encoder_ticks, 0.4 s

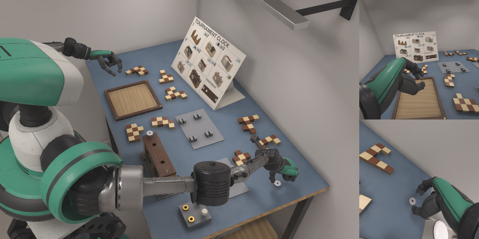R joints 85 37 -118 49 76 -32 52, 667 -383 50, 1 0 -100, 94 -34 0, 40, tips 15 19 124, 23 74 125, 6 75 125, -10 40 66, -21 39 59. L joints 54 90 -71 90 159 -35 -44, 488 405 205, 15 -61 -78, -96 8 -25, 14, tips 15 -32 124, 24 -61 126, 7 -61 125, -10 -40 66, -22 -39 59. Torso joints 319. Base. Camera -117 -688 1096, 48 53 -70, 74 -67 0
3019,2472,701,2604,2908,1687,2638,40,15,19,124,23,74,125,6,75,125,-10,40,66,-21,39,59,2667,3078,1240,3075,3862,1649,1548,14,15,-32,124,24,-61,126,7,-61,125,-10,-40,66,-22,-39,59,319,0,0,2048

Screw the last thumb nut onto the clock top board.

2967,2433,717,2531,2923,1711,2612,40,15,19,124,23,74,125,6,75,125,-10,40,65,-22,39,59,2666,3079,1239,3078,3865,1651,1546,14,15,-32,124,24,-61,126,7,-61,125,-10,-40,65,-21,-39,59,319,0,0,2048
